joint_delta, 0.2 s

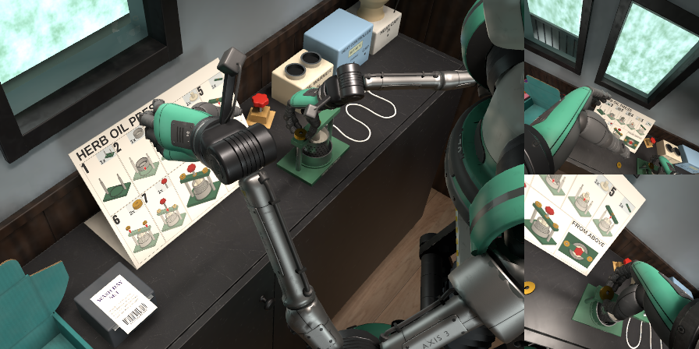R joints -17 38 -4 124 5 -77 57, 374 -329 145, 0 1 -100, 84 -54 0, 21, tips 14 28 123, 24 66 125, 6 63 124, -10 42 57, -22 42 51. L joints 47 29 -16 114 62 -82 69, 493 66 545, 1 -84 -55, -100 -5 6, 96, tips 15 12 123, 21 -106 124, 4 -106 125, -13 -107 122, -28 -104 102. Torso joints 443. Base. Camera 275 698 1150, 12 -65 -75, -98 -19 0

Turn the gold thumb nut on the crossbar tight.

R606375446444334292678485t504514497i498494498m500497499r500500500l500500500 L503498498496500500499500 T499 B500500500
